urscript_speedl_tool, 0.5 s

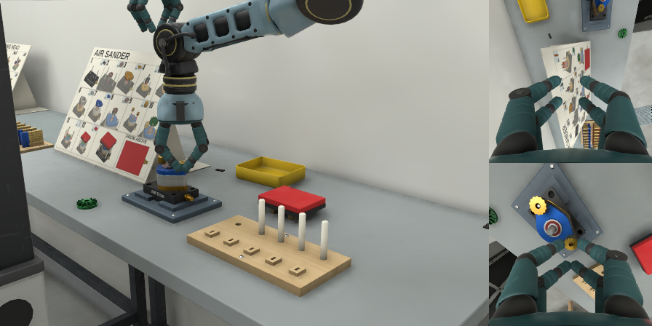R -118 283 926, -2 100 -1, 99 2 12, 15, tips 18 -15 131, 19 16 131, -19 7 128, -19 -6 128. L -194 44 1183, 0 100 0, -78 0 -63, 26, tips 19 21 131, 19 -21 131, -19 -21 131, -19 21 131. Base. Camera 1258, 0 29 96, 100 1 0

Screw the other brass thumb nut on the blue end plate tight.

speedl(in_tool([0.008, 0.026, -0.002, -0.01, -0.02, -1.46]), a=5) # right
rq_move(202) # right
set_thumb([0.000, -0.015, 0.003]) # right
set_index([0.000, 0.019, 0.004]) # right
set_middle([0.000, 0.012, 0.002]) # right
set_ring([0.000, -0.011, 0.002]) # right
speedl(in_tool([0.000, 0.000, 0.000, 0.00, 0.00, 0.00]), a=5) # left
rq_move(195) # left
set_thumb([0.000, 0.000, 0.000]) # left
set_index([0.000, 0.000, 0.000]) # left
set_middle([0.000, 0.000, 0.000]) # left
set_ring([0.000, 0.000, 0.000]) # left
set_base([0.000, 0.000, 0.000])
